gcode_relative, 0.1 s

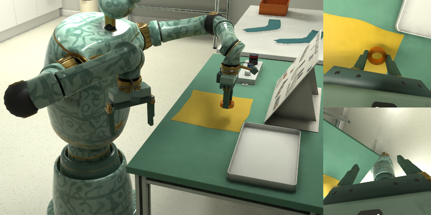R 418 -321 169, 1 1 -100, -58 -81 -1, 110. L 555 143 74, -1 -2 -100, 12 -99 2, 50. Base. Camera 981 -1229 756, -41 80 -44, 89 45 0

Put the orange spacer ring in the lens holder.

T2 G91 G1 X-3.3 Y24.6 Z0.8 A0.0 B0.0 C0.0 S39.7
